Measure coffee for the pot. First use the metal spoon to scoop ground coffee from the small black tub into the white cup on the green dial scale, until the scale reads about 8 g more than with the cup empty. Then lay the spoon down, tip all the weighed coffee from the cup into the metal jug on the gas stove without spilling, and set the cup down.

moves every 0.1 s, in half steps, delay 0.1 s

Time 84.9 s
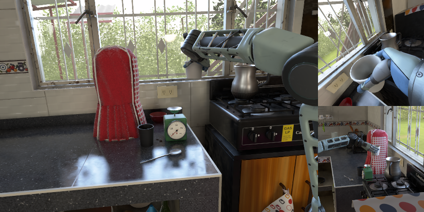C515 R537519487464550579591500542081t512491604i517589604m504579606r490580602l477580590e581514348

R433564455500488500500e475514463
R437568457500490500500e474516465
R444568462500492500500e472516469
R454566469500492500500
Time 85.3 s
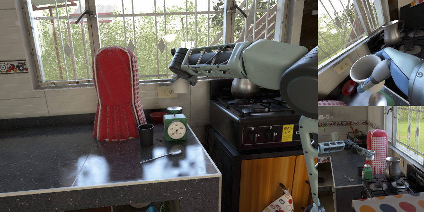C515 R523534478458549576587500548081t512491604i517589604m504579606r490580602l477580590e575517340

R466558477t501511503m500496500
R480546483500496500500
R493530493
R500516497
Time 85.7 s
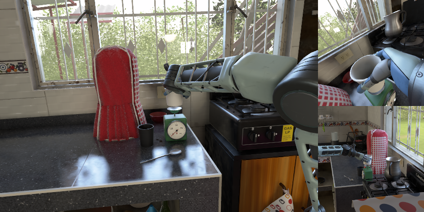C515 R517545474455549575586500551081t513490603i517589604m503579606r490580602l477580590e570521336

hold
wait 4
R503498500i501496501
hold
hold
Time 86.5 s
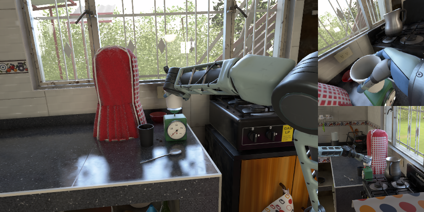C515 R517546474455549575586500551081t513490603i517589604m503579606r490580602l477580590e570521335

hold
R503500500
R503504500
R501508499
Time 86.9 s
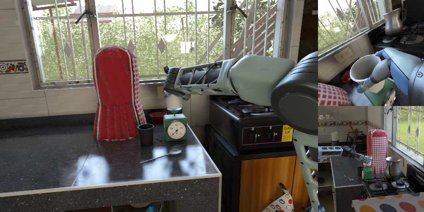C515 R517546475455549575586500551081t513490603i518589604m503579606r490580602l477580590e569521335

R501512499
R503510500499502499500
R503506500
hold
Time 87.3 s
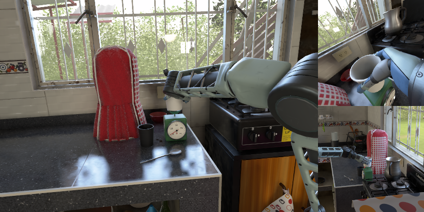C515 R517549475456550575586500551081t513490603i518589604m504579606r490580602l477580590e568522335

hold
hold
hold
hold
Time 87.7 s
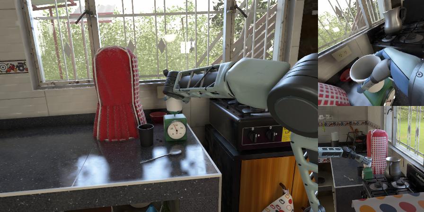C515 R517549475456550575586500551081t513490603i518589604m504579606r490580602l477580590e568522335

Rt500511502i500496501
Rt500505502i500498501m500498500
Rt500499500i500501500m500501500
Rt500498499i500503499m500502500r500502500l500502499
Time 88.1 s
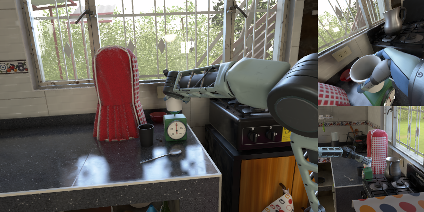C515 R517549475456550575586500551081t513489603i518589604m504579606r490580602l477580590e568522335

Rt500497498i500504498m500504500r500504500l500503499
Rt500496498i500505498m500505500r500505500l500504498
Rt500492496i500510494m500516495r500514497l500509495
Rt498491495i500512493m500516494r500518494l500513491
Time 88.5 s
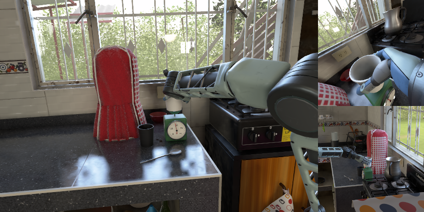C515 R517549475456550575586500551081t513484601i518595602m504587605r489587601l477585588e568522335

Rt498494497i500508495m500514494r500513495
Rt500497498i500505496m500507496r500507496
hold
Rl499503497
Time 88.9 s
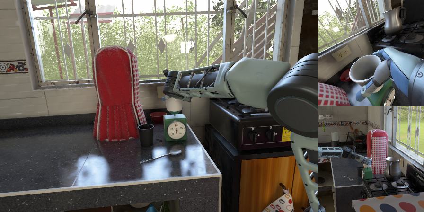C515 R517549475456550575586500551081t512478597i517600599m503601599r489601596l477594581e568522335

Rl499503497
hold
hold
hold
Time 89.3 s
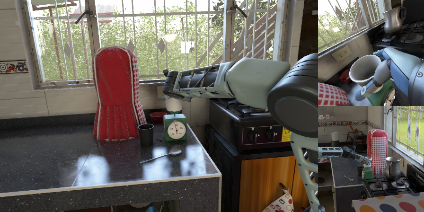C515 R517549475456550575586500551081t512478597i517600599m503601599r489602595l477595581e568522335

Rl499503497
hold
hold
hold
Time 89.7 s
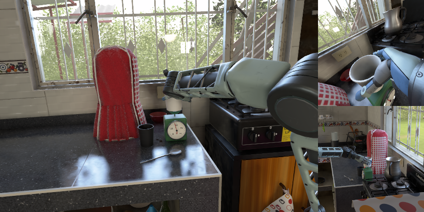C515 R517549475456550575586500551081t512478597i517600599m503601599r489602595l477595580e568522335

hold
hold
hold
hold
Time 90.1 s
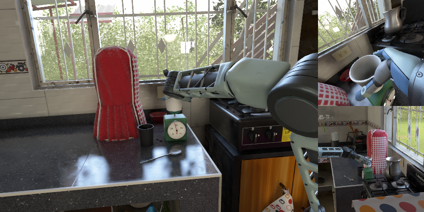C515 R517549475456550575586500551081t512478597i517600599m503601599r489602595l477596580e568522335

hold
hold
R508498491
R514498482
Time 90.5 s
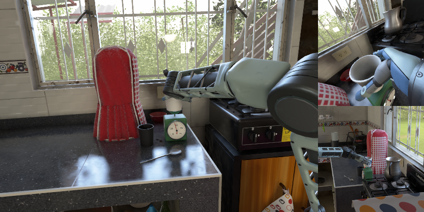C515 R517549474456550575586500551081t512478597i517600599m503601599r489602595l477596580e568522334

R522494467501500501500e530494473
R529492455e540494461
R536488444e544498450
R539482438499498501500e547502442
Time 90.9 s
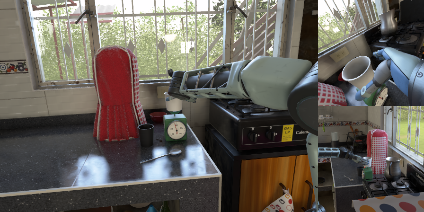C515 R523548465456549575586500551081t512478597i517600599m503601599r489602595l477596580e576521326

R540472434e550504442
R540464437e551506446
R533470449e541506458
R522478467e527504473
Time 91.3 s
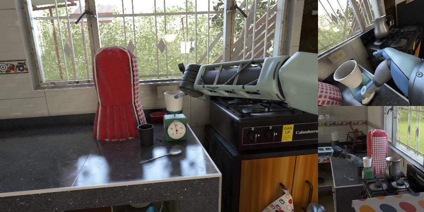C515 R530542452455550574586501552081t512478597i517600599m503601599r489602595l477596580e586522315

R512488484e512502487
Re502502496
hold
hold
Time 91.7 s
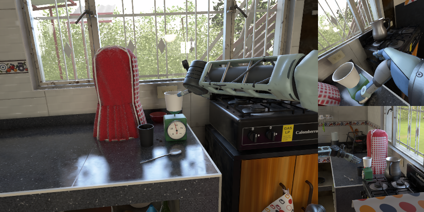C515 R532540450455550574586501551081t512478597i517600599m503601599r489602595l477596580e588522313

hold
hold
hold
hold
